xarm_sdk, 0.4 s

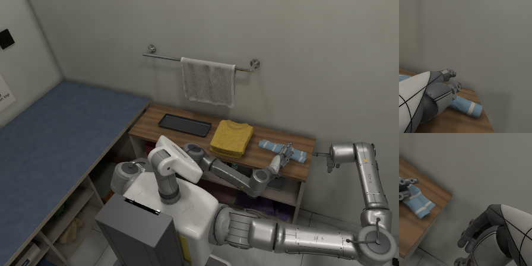R 585 -449 111, 0 0 -100, 100 2 0, 17, tips 16 34 134, 25 67 136, 7 67 135, -11 67 132. L 625 -304 13, 48 -73 -48, -87 -38 -30, 39, tips 31 -105 101, 29 -155 105, 4 -166 110, -17 -158 104. Base. Camera -397 -423 1161, 62 39 -68, 46 -89 -9
right.set_servo_cartesian([584.5, -449.1, 111.3, 180.0, 0.0, 91.3])
right.set_gripper_position(136)
right.move_thumb(15.8, 34.2, 134.4)
right.move_index(24.7, 66.9, 135.6)
right.move_middle(6.8, 67.2, 135.5)
right.move_ring(-11.2, 66.8, 131.6)
left.set_servo_cartesian([624.6, -303.6, 13.5, -147.9, -55.3, -93.8])
left.set_gripper_position(321)
left.move_thumb(30.5, -104.9, 100.8)
left.move_index(28.6, -154.8, 104.7)
left.move_middle(4.4, -165.7, 110.0)
left.move_ring(-17.4, -157.6, 104.3)
base.move(0.0, 0.0, 0.0)

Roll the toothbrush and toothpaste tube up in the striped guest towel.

right.set_servo_cartesian([584.7, -449.1, 111.2, 180.0, 0.0, 91.3])
right.set_gripper_position(138)
right.move_thumb(15.5, 33.9, 134.6)
right.move_index(24.4, 67.1, 135.7)
right.move_middle(6.8, 67.1, 135.5)
right.move_ring(-11.1, 66.6, 131.7)
left.set_servo_cartesian([647.4, -304.7, 10.0, -149.6, -55.7, -92.4])
left.move_index(28.5, -154.3, 105.0)
left.move_middle(4.9, -165.5, 110.7)
left.move_ring(-25.6, -161.2, 94.9)
